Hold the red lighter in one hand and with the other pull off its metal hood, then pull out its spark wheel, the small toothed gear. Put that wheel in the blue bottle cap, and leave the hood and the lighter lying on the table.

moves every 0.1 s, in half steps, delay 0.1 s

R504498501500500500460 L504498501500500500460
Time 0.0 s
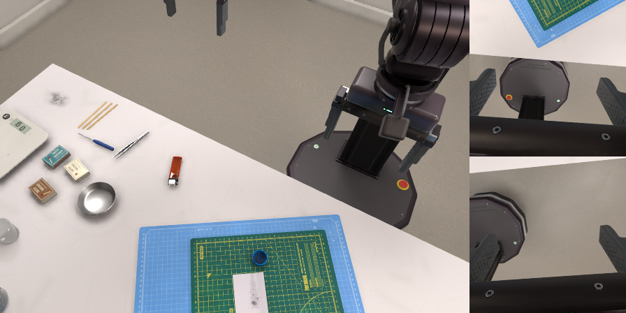C556 R485619411500600500413500549110e520530475 L555615329500600500413500549110e630536339

R500502494498498501460 L501496502501502502460
R497508482495494503460 L497494503500504508460
R490518464491488503460 L490490505502508515500e520494489
R483530445486482504460 L481486509504514522460
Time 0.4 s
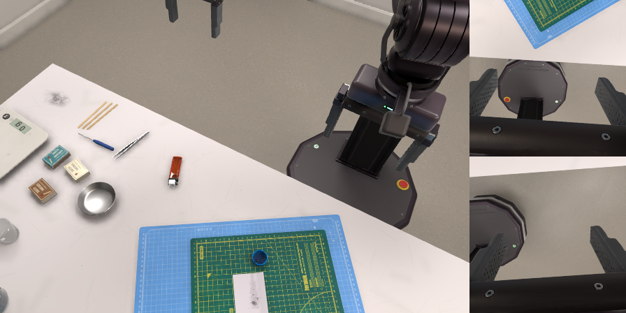C556 R484621408499600497411500546083e519530475 L554614329496600500414497551099e631536338

R478538433482478505472 L476480510505516526460
R476540426479476506500 L474480511504518528460
R475538424479476508500 L473478513504518530460
R477538424479476508500 L473476513505518531473
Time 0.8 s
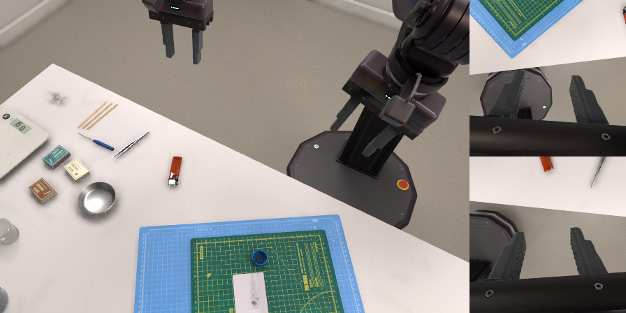C556 R479630392497599484405502530048e512536470 L548610331477597505424479561041e639536333

R478538427479476506500 L475476514505518531500
R479536429479478506500 L475476514505518531500
R484528443482482505500 L473476513506518529500
R489518461486486504500 L475476514504518528500
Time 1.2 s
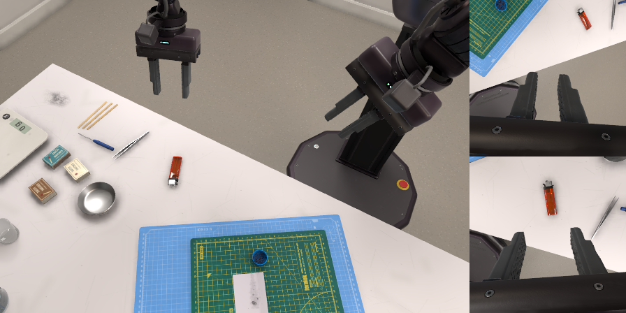C556 R473638376497595469401501513048e506542462 L542605334456589514441460570022e648540327

R496508480 L475476514504518530500e524522482
L477474514505518531500e522524483
R502496499 L477474514505518531500e515530484
L477474514505518531500e513532485
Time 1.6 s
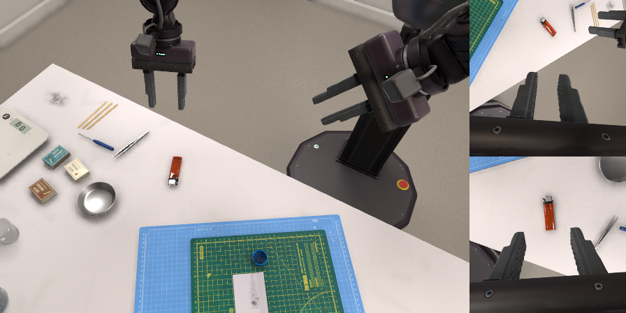C556 R472641372497594465400500508048e505544460 L535600337440576524461446575022e654545323

Re500494492 L480478513506516529500
L481482513508516529500
L491496510512514529500
L505518506517510526500
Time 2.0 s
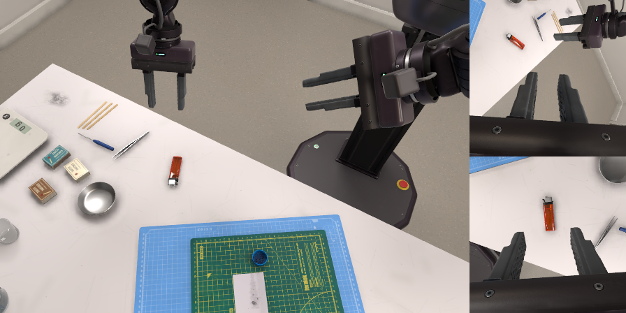C556 R471640372497594465400500508048e505543459 L530596340429560536485436575022e657552319

L516532501520506525500
L523540499522504523500
L521538500520504518500
L515526500513502512500
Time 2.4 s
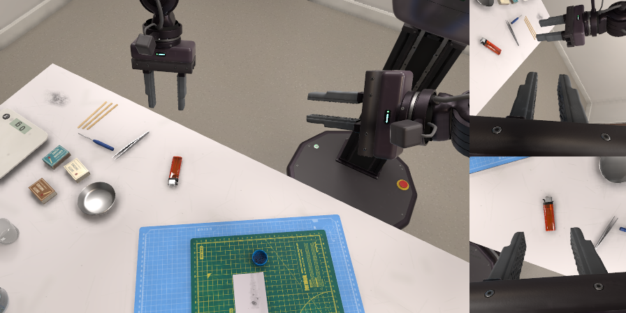C556 R472640372497594465400500509048e505543459 L533603339422540548500424565022e665567315

L510512503508500507500
L505504504503500503500
hold
hold
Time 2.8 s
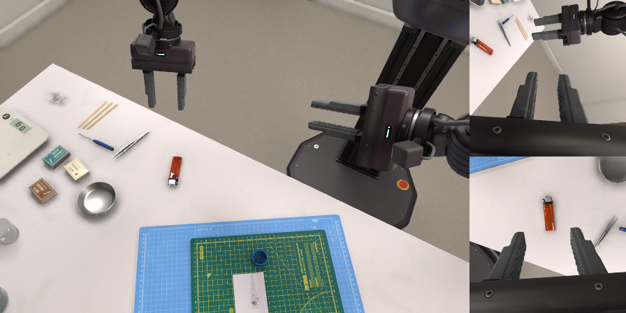C556 R471641372497594465400500509048e505544459 L534606340420534550504421561022e668574315

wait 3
R505496504 L506496502
R507494504
hold
hold
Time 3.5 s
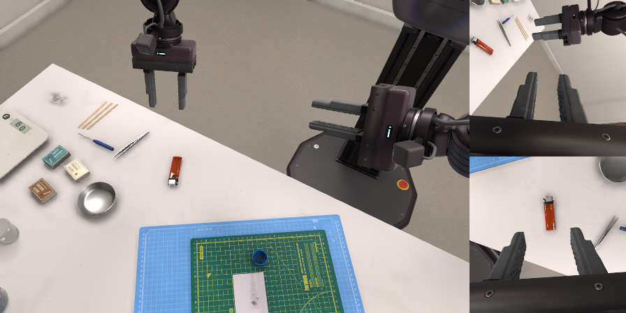C556 R472640372497593465400500508048e505543460 L535606340420534550504421561022e668574315

hold
R502500501
R502506501e498506491 L502506501e494504500
R504516501e500518494 L504518501e494516500
